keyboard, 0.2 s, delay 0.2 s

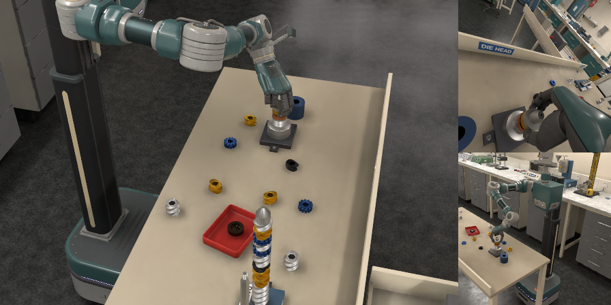R 127 1036 1407, 1 100 1, 48 0 -88, 32, tips 16 23 124, 24 71 125, 6 69 125, -10 43 56, -22 42 51. Base. Camera 1919, -1 65 76, 100 1 0

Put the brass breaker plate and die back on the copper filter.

> f2 x15
